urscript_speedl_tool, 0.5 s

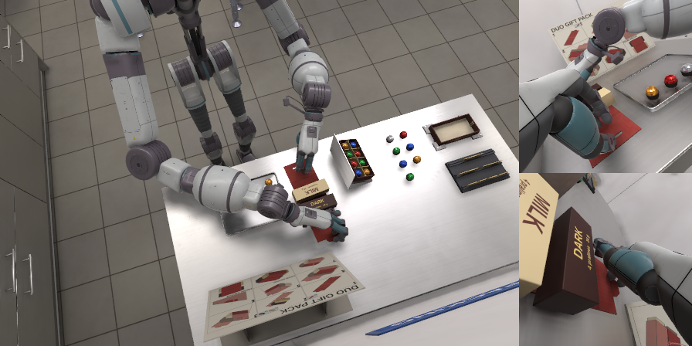R 141 1223 294, 22 89 -39, 97 -25 -3, 0, tips 83 118 98, 33 101 130, 6 106 137. L 75 1189 555, -19 93 -33, -5 32 94, 19, tips 21 -39 153, 30 -78 154, 6 -78 154. Camera 1218, -5 91 40, 100 6 0

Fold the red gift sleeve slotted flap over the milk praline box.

speedl(in_tool([0.015, -0.005, -0.018, 0.00, 0.24, 0.07]), a=5) # right
rq_move(255) # right
set_thumb([0.000, 0.000, 0.000]) # right
set_index([0.000, 0.000, 0.000]) # right
set_middle([0.001, -0.002, 0.001]) # right
speedl(in_tool([0.000, 0.000, 0.000, 0.00, 0.00, 0.00]), a=5) # left
rq_move(183) # left
set_thumb([0.000, 0.000, 0.000]) # left
set_index([0.000, 0.000, 0.000]) # left
set_middle([0.000, 0.000, 0.000]) # left
